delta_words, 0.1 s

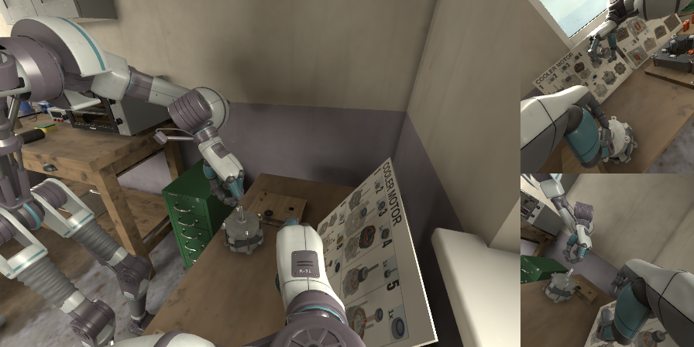R 46 366 295, 7 82 56, 10 -57 82, 19, tips 24 31 133, 25 86 135, 8 54 93. L -106 384 512, -2 100 2, -81 -3 59, 0, tips 24 -44 134, 27 -69 136, 8 -56 79. Base. Camera 535, -2 51 86, 100 4 0

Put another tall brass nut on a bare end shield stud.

R right 0t500499500i500500500m500501500 L left 11 down 32 near 10 tipaway 0t501494497i501506496m500500500 B500500500
